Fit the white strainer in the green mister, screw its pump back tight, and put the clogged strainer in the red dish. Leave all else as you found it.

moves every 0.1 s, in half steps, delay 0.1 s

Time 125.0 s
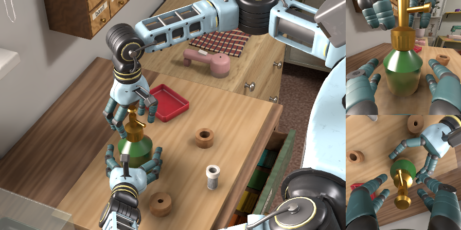C542 R474730501500600500422500437062t519461631i519539632m481539632r481461632e546669526 L474751497510515598600500490101t519559631i519441632m481441632r481559632e485702380

Rt500501500i500500499m500500499r500500499 L505502514
Rt500499500i500501500m500502500r500499500
R502500499
hold
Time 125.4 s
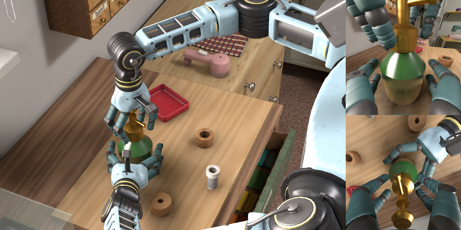C542 R474733501500600500422500437059t519462631i519537631m481538631r481463631e546670526 L474752499509515598600500490101t519559631i519441632m481441632r481559632e486702382

hold
Ri500501500r500499500
hold
L503498498
hold
L503498498
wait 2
R504498499t500512500i500488500m500488500r500512500 Lt500488500i500511500m500511500r500489500
R506498498
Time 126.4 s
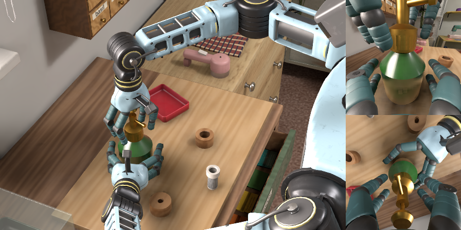C542 R474733501500600500422500437059t519463631i519537631m481538631r481463631e546671526 L474752499509516598600500490098t519557631i519443632m481443632r481557632e486702382

Rt500512500i500488500m500488500r500512500 Lt500488500m500510500r500489500
R505498497t500512500i500487500m500487500r500513500 Lt500489499i500510499m500510499r500490499
Rt500513500i500487500m500487500r500513500 Lt500498500i500497499m500498499r500490499
Rt500506500i500493500m500493500r500507500 Lt500494500i500509500m500508500r500492500
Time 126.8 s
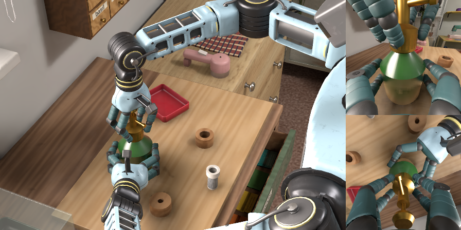C542 R474733501500600500422500437027t519479632i519522632m481522632r481478632e546670526 L474752499509516598600500490080t519546631i519450631m481451631r481547631e486702382

Rt500509497i500486495m500486495r500514495 Lt500481499i500532498m500532498r500472498
R502500499500496500500t500518491i500470485m500472486r500528486 Lt500467495i500553489m500553489r500454490
R502500499500474500500t500523489i500464480m500466481r500534481 Lt500464492i500557484m500557484r500447484
R502498499500444500500r500532482 Lt500464492i500556484
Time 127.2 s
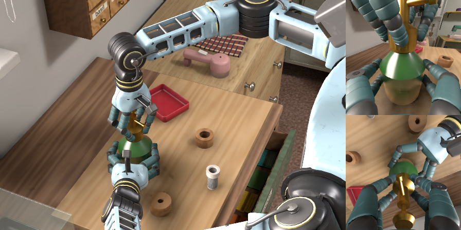C542 R474733501500600500425500434021t519482630i519519631m481518630r481482630e546671526 L474752499509516598600500490076t519544631i519452631m481453631r481545631e486702382

R503496498500410500500t499521489i500465480m500467481r500533481
R503496498500384500500t499524488i500462477m500464478r500536478
R503496498501370502500t499526486i500458472m500460474r500540474
R503496498501364502500i500459473m500461474r500539474
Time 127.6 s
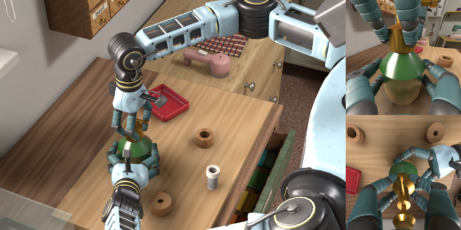C542 R474733501500600500473500404020t520483630i519519631m481518630r481483630e546671526 L474752499509516598600500491076t519544631i519452631m481453631r481545631e486702382

R504496499500362500500i500459472m500460474
R504496499500362500500t499527485i500457470m500459472r500541472
R503496498500362500500
R503496498501362502500
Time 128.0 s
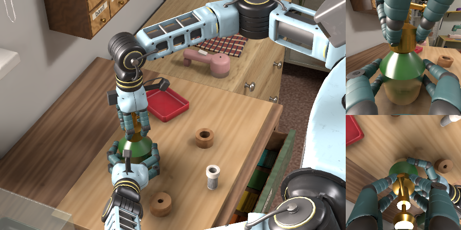C542 R474733501500600499550499413019t520483629i519518630m481518630r481483630e547671527 L474752499509516598600500490076t519544631i519452631m481453631r481545631e486702382

R503496498501362502500
R502496499501362502500
R502496499501362502500
R502496499501360502500
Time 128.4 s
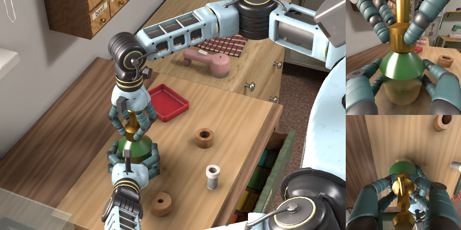C542 R474733501500600499597500474019t520483629i519518630m481518630r481483630e546672527 L474752499509516598600500491076t519544631i519452631m481453631r481545631e486702382

R503496501501360502500
R504496499501362502500
R504496499501362502500
R503496498501362502500
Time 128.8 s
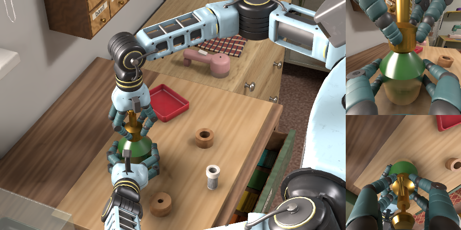C542 R474733501500600500586500551019t520483629i519518630m481517630r481483630e547672527 L474752499509516598600500490076t519544631i519452631m481453631r481545631e486702382

R502496499501362502500
R502496499500362500500
R502496499500362500500e498494497
R502496499500362500500
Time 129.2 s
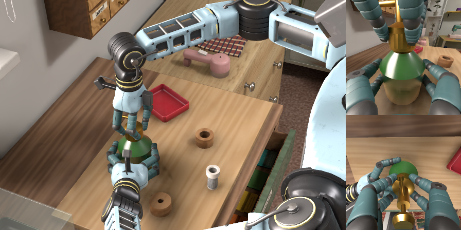C542 R474733501501600500533500594019t520483629i519518630m481517630r481483630e546672527 L474752499509516598600500491076t519544631i519452631m481453631r481545631e486702382

R503496501501362502500 L503498498
R503496501499362503500
R503496501498362501500t498527485i501457469m501459471r501541471
R503496498500362500500i501457469m501459471r501541471
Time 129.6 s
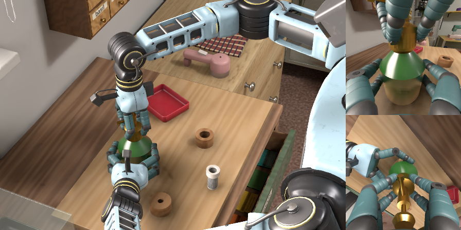C542 R474733501500600500447500585019t520483629i519518630m481517630r481483630e547672527 L474752499509516598600500491076t519544631i519452631m481453631r481545631e486702382

R503496498500362500500i501457469m501459471r501541471
R503496498500360500500i501458470m501459472r501541472
R502496499500360500500i501458470m501459472r501541472
R502496499500368500500i501457469m501459471r501541471
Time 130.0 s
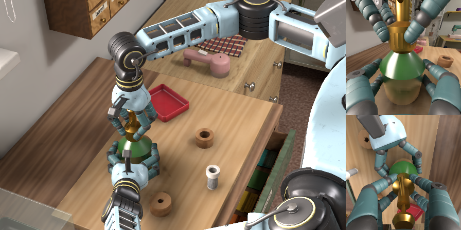C542 R474733501500600500402500521019t520483629i519518630m481518630r481483630e546672527 L474752499509516598600500491076t519544631i519452631m481453631r481545631e486702382

R503496498500406500500i501457469m501459471r501541471
Ri501458470m501459472r501541472
Ri501458469m501459471r501541471
Rt498522489i502463477m502465478r502535478
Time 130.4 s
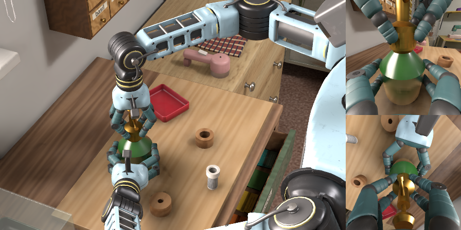C542 R474733501500600500402500481019t520483629i519518630m481518630r481483630e546672527 L474752499509516598600500490076t519544631i519452631m481453631r481545631e486702382

R502496499500498500500t498518492i502468482m502470483r502530483
Ri502468482m502470483r502530483
Ri502468483m502470484r502530484
Ri502468483m502470484r502530484
Rt499510496i501483493m501484493r501516493
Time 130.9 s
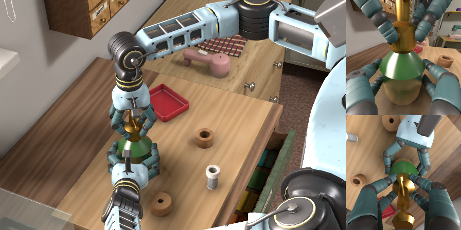C542 R474732501500600500402500480023t519481630i519520630m481519630r481481630e546672527 L474752499509516598600500491076t519544631i519452631m481453631r481545631e486702382

Rt500501500i500500499m500500499r500501500
Rt500498500i500502500m500502500r500498500
Rt500496500i500504500m500504500r500496500
Rt500489500i500510500m500510500r500489500
Rt499480500i500519500m500520500r500480500
Rt499483501m500517500
Rt499491500i500510500m500510500r500490500
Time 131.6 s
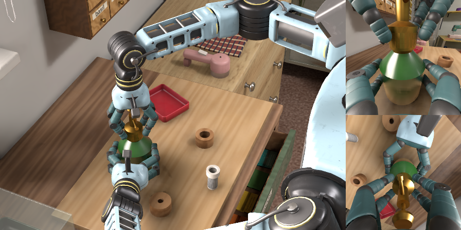C542 R474732501500600500402500480041t519471630i519529631m481528631r481472631e546672527 L474752499509516598600500490076t519544631i519452631m481453631r481545631e486702382

Rt500499500i500503500
Rt500501500
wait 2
R503498498500514500500
R503498498500540500500
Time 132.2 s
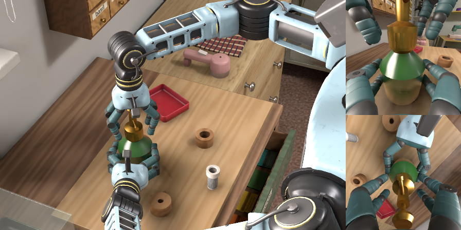C542 R474732501500600500402500482060t519462631i519538631m481538631r481462631e546672527 L474752499509516598600500490076t519544631i519452631m481453631r481545631e486702382

R503498498500572500500
R503500501500602500500
R503500501500622500500
R502500499500634500500
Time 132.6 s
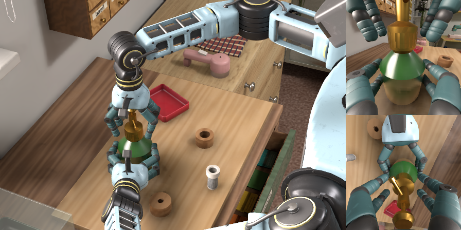C542 R474732501500600500405500531059t519462631i519538631m481538631r481462631e546672527 L474752499509516598600500490076t519544631i519452631m481453631r481545631e486702382

R503498498500638500500
R503498498500638500500e499494498
R503498498500638500500
R502498499500638500500
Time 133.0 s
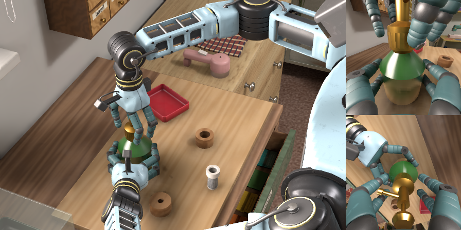C542 R474732501501600500447500585059t519462631i519538631m481538631r481462631e546672526 L474752499509516598600500490076t519544631i519452631m481453631r481545631e486702382

R502500499500638500500
R502500499501638502500
R502500499501638502500
R504498499500636500500
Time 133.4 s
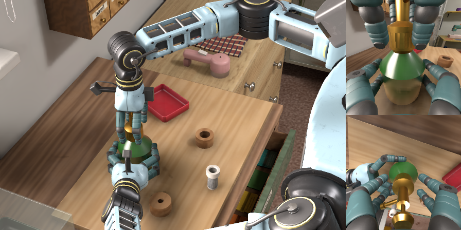C542 R474732501500600500533500594059t519462631i519538631m481538631r481462631e546671527 L474752499509516598600500490076t519544631i519452631m481453631r481545631e486702382

R504498499500636500500
R503498498500638500500
R502500499500638500500
R502500499500638500500
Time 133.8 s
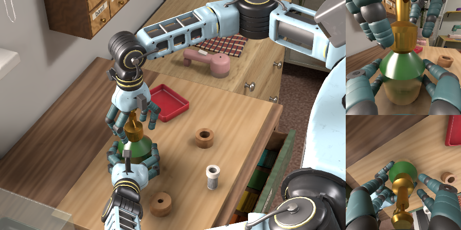C542 R474732501500600500590500543059t519462631i519538631m481538631r481462631e547672527 L474752499509516598600500490076t519544631i519452631m481453631r481545631e486702382

R502500499500638500500
R502498499500638500500e496494498
R503498498500638500500
R503498498500638500500
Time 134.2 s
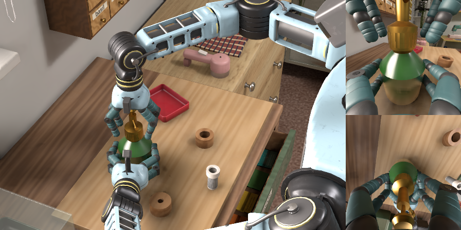C542 R474733501500600500594500466059t519462631i519538631m481538631r481462631e546671527 L474752499509516598600500490076t519544631i519452631m481453631r481545631e486702382

R503498498500638500500
R502500499500638500500
R502500499500638500500
R502500499498638501500
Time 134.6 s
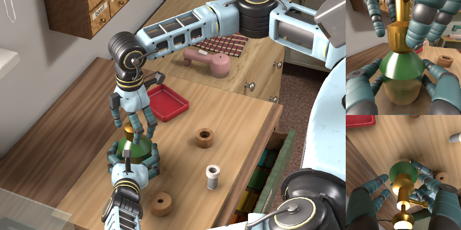C542 R474733501500600500542500409059t519462631i519538631m481538631r481462631e546671527 L474752499509516598600500490076t519544631i519452631m481453631r481545631e486702382

R502498499498638501500
R502498499498638501500
R503498498499638498500
R503500498499638498500
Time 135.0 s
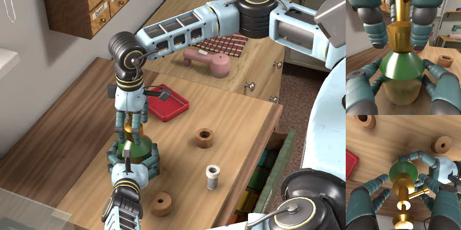C542 R474733501500600500464500407059t519462631i519538631m481538631r481462631e546671527 L474752499509516598600500490076t519544631i519452631m481453631r481545631e486702382

R503500498500614500500
R502498499500572500500
R503498501
hold
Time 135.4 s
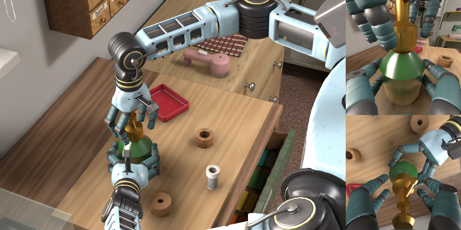C542 R474733501500600500424500436059t519462631i519538631m481538631r481462631e546671526 L474752499509516598600500490076t519544631i519452631m481453631r481545631e486702382

hold
hold
Rt500506500i500494500m500494500r500506500
Rt500512500i500488500m500488500r500512500
Rt500512500i500488500m500488500r500512500
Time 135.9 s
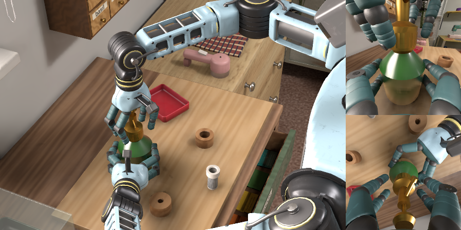C542 R474733501500600500423500436051t519467631i519534631m481534631r481466631e546671527 L474752499509516598600500490076t519544631i519452631m481453631r481545631e486702382

Rt500512500i500488500m500488500r500512500
Rt500511500i500488500m500489500r500512500
Rt500511500i500488500m500489500r500512500
Rt500503499i500494499m500495499r500505499
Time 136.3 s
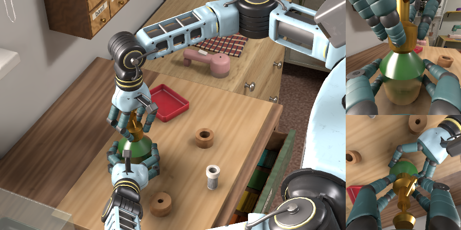C542 R474733501500600500423500436027t519479631i519523631m481522631r481478631e546671527 L474752499509516598600500490076t519544631i519452631m481453631r481545631e486702382

Rt500511495i500481492m500482493r500517493
Rt500519491i500469484m500470485r500528485
Rt500521490i500467482m500468483r500531483
Ri500469484m500470484r500529485
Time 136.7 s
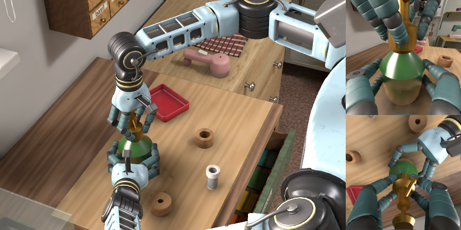C542 R474733501500600500423500436021t519482630i519519630m481518630r481482630e546671527 L474752499509516598600500490076t519544631i519452631m481453631r481545631e486702382

hold
Rm500471485
hold
R503496498500496500500
R503496498500474500500
R503496498500446500500e495496496
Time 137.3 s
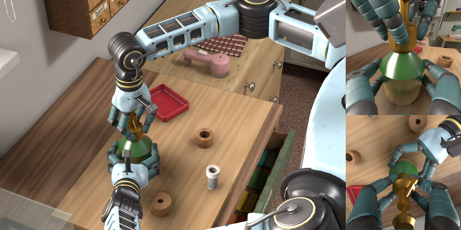C542 R474733501500600500426500433021t519482629i519519630m481518630r481483630e546671527 L474752499509516598600500490076t519544631i519452631m481453631r481545631e486702382

R503496498500410500500
R503496498500386500500
R503496498501370502500t499521490i500465480m500467481r500532482
R503496498501364502500t499524488i500462476m500463477r500536478
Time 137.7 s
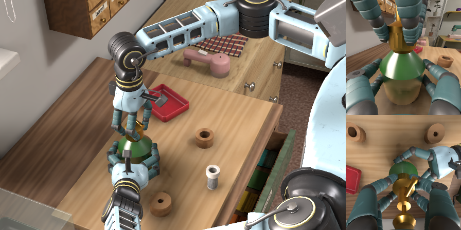C542 R474733501500600500465500406021t519482629i519519630m481518630r481483630e546671527 L474752499509516598600500490076t519544631i519452631m481453631r481545631e486702382

R503496498501362502500t499527486i500459472m500460473r500539474
R503496501502362499500
R503496501502362499500
R502496499502362499500
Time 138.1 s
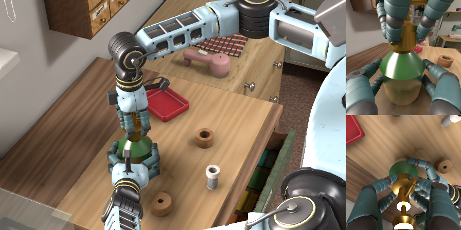C542 R474733501500600500551500414020t519483629i519519630m481517630r481483630e546671527 L474752499509516598600500490076t519544631i519452631m481453631r481545631e486702382

R503496498501362502500
R503496498501362502500
R504496499501362502500
R503496501500362500500
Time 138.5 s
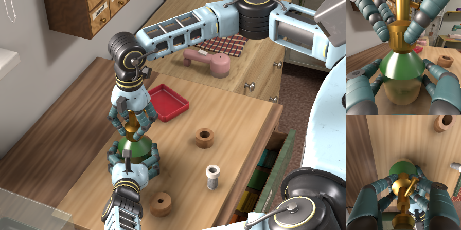C542 R474733501500600500597500476020t519483629i519519630m481517630r481483630e546671527 L474752499509516598600500490076t519544631i519452631m481453631r481545631e486702382

R503496501500362500500
R502496499500362500500
R502496499501362502500
R502496499501362502500
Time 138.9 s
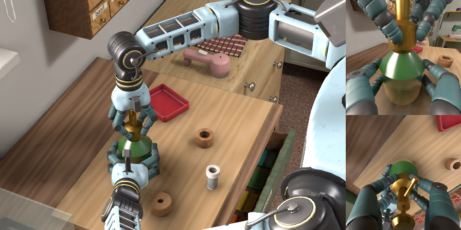C542 R474733501501600500585500552020t519483629i519519630m481517630r481483630e546672526 L474752499509516598600500491076t519544631i519452631m481453631r481545631e486702382

R503496501501362502500
R504496499501362502500
R503496498501362502500
R502496499500362500500
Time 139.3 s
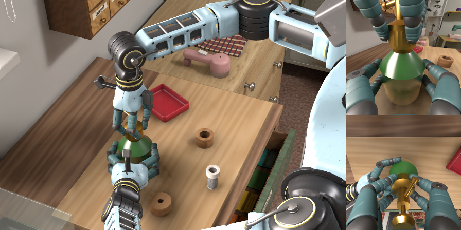C542 R474733501500600500523500597020t520482629i519519630m481517630r481483630e547672527 L474752499509516598600500491076t519544631i519452631m481453631r481545631e486702382

R502496499500362500500
R502496499500362500500
R502496499500362500500
R503496498500362500500
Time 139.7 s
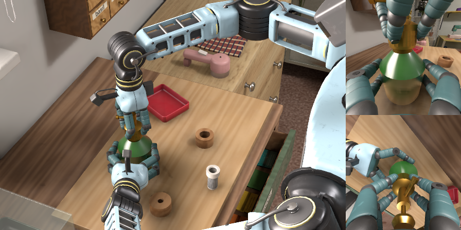C542 R474732501500600500446500584020t520483629i519519630m481517630r481483630e546672526 L474752499509516598600500491076t519544631i519452631m481453631r481545631e486702382

R503496498498362501500
R503496498498362501500
R502496499500362500500
R502494499501368502500
